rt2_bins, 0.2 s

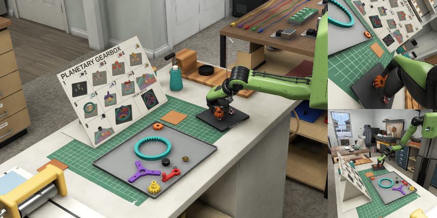R 467 -380 51, -8 -26 -96, 96 -30 0, 19, tips 15 23 124, 14 70 126, 7 45 63, -10 43 56. Base. Camera 97 1214 1060, 30 -80 -52, -95 -32 -6

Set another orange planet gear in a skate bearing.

0 128 128 120 128 128 131 244 128 128 128 128 128 128 128 128 128 128 128 128 128 128 128
